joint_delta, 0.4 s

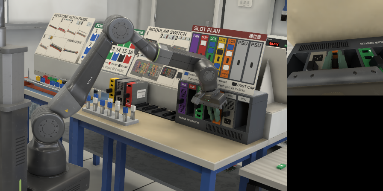R joints 44 41 61 16 56 -38, 535 -472 79, 43 -9 -90, 21 98 0, 14. Torso joints 286. Base. Camera -1107 -1046 574, 85 47 -24, 50 -86 7

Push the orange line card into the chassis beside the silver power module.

R501502497501502499510 B500500500
